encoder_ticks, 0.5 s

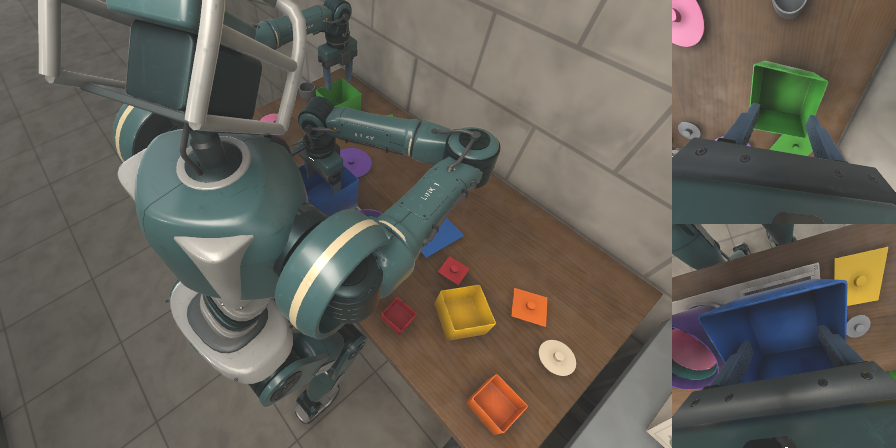R joints 91 4 -94 113 -91 86 -62, 286 59 128, 0 0 -100, 16 99 0, 90. L joints 87 29 -85 42 -94 90 -90, 626 318 127, 0 0 -100, 98 -22 0, 66. Torso joints 377. Base. Camera -113 -370 811, 40 39 -83, 67 -74 -2
3083,2095,981,3329,1016,3028,1338,90,3034,2382,1078,2527,975,3073,1025,66,377,0,0,2048

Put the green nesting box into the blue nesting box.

3062,2095,954,3325,985,3009,1337,93,3034,2382,1078,2528,975,3073,1026,66,377,0,0,2048
